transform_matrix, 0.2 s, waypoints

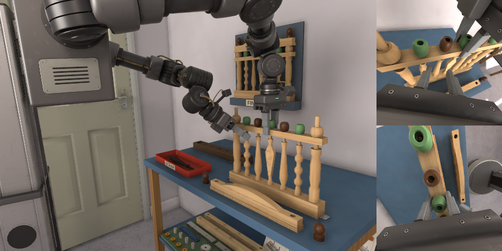R 622 -142 232, 1 0 -100, -98 -20 0, 30. L 563 -78 212, 75 -22 -62, -28 -96 0, 36. Base. Camera 49 -801 433, 38 90 -20, 91 -40 -5
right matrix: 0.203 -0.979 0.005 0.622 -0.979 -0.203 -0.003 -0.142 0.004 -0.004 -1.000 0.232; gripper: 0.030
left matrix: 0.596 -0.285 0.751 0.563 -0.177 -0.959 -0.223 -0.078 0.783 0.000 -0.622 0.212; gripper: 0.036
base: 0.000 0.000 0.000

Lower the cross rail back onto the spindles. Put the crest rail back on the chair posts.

right matrix: 0.203 -0.979 0.008 0.621 -0.979 -0.203 -0.004 -0.142 0.005 -0.007 -1.000 0.218; gripper: 0.000
left matrix: 0.597 -0.284 0.750 0.562 -0.177 -0.959 -0.222 -0.078 0.782 0.000 -0.623 0.212
